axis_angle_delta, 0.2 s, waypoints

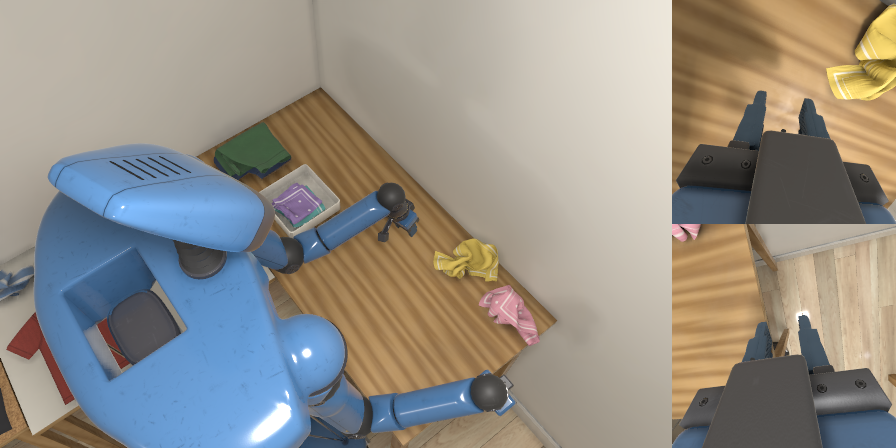R 460 -412 959, 38 2 -93, -2 -100 -3, 34. L 610 105 919, 28 -2 -96, 17 -98 7, 40. Base. Camera -26 -515 2378, 28 44 -85, 80 -60 -5

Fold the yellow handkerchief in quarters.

right position: 0.0 0.0 0.0
left position: 2.1 -4.0 -1.6; rotation: 0.27 -0.02 -0.96 8.3
base: 0.0 0.0 0.0
